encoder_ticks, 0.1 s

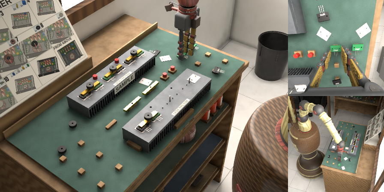R joints 79 22 43 75 0 40 155, 144 -596 47, 0 0 -100, -81 -58 0, 35. Torso joints 218. Base. Camera 616 502 890, -20 -72 -67, -96 28 -2
2949,2295,2538,2899,2048,2505,3813,35,218,0,0,2048

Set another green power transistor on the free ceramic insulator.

2949,2293,2537,2900,2048,2508,3813,1,218,0,0,2048
